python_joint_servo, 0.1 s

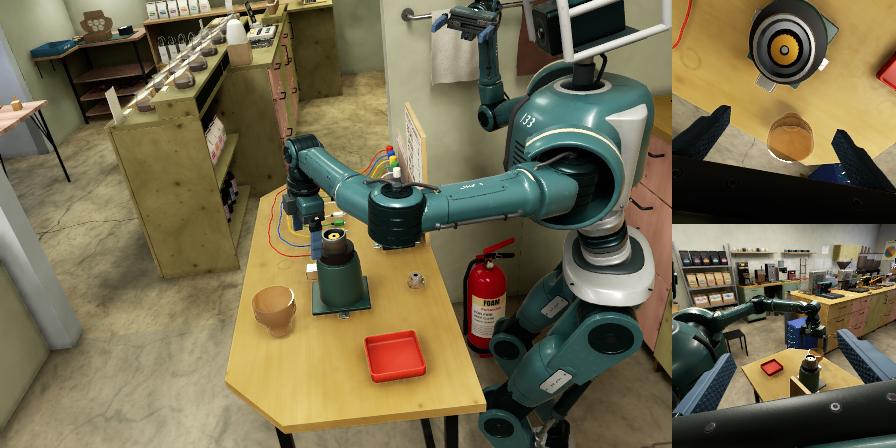R joints 50 43 24 117 -53 90 -16, 306 -244 521, 19 98 -7, 96 -18 21, 110. L joints 97 42 -92 83 -91 89 -96, 555 241 203, 12 2 -99, -67 74 -7, 110. Torso joints 409. Base. Camera 87 1086 798, 36 -78 -51, -93 -35 -12
right.servo_j([0.874, 0.757, 0.421, 2.048, -0.926, 1.577, -0.272])
right.gripper.move(0.110)
left.servo_j([1.690, 0.730, -1.609, 1.455, -1.581, 1.547, -1.672])
left.gripper.move(0.110)
torso.move(0.409)
base.move(0.000, 0.000, 0.000)

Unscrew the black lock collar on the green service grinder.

right.servo_j([0.870, 0.755, 0.424, 2.050, -0.926, 1.577, -0.274])
left.servo_j([1.699, 0.697, -1.603, 1.464, -1.538, 1.591, -2.075])
torso.move(0.410)
